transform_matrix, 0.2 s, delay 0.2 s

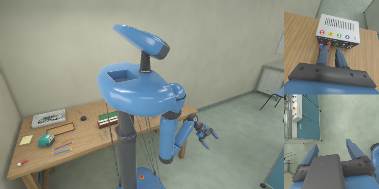R 418 -295 978, 43 -55 -72, -89 -11 -44, 94. L 629 608 938, 70 0 -71, 0 -100 0, 26. Base. Camera -409 -786 1763, 42 79 -44, 88 -47 0
right matrix: -0.166 -0.889 0.427 0.418 -0.829 -0.109 -0.549 -0.295 0.534 -0.445 -0.719 0.978; gripper: 0.094
left matrix: 0.710 0.002 0.704 0.629 0.004 -1.000 -0.001 0.608 0.704 0.004 -0.710 0.938; gripper: 0.026
base: 0.000 0.000 0.000

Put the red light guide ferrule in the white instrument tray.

right matrix: -0.166 -0.889 0.426 0.418 -0.829 -0.109 -0.549 -0.295 0.535 -0.444 -0.719 0.978
left matrix: 0.710 0.004 0.705 0.655 0.005 -1.000 0.000 0.615 0.705 0.003 -0.710 0.879
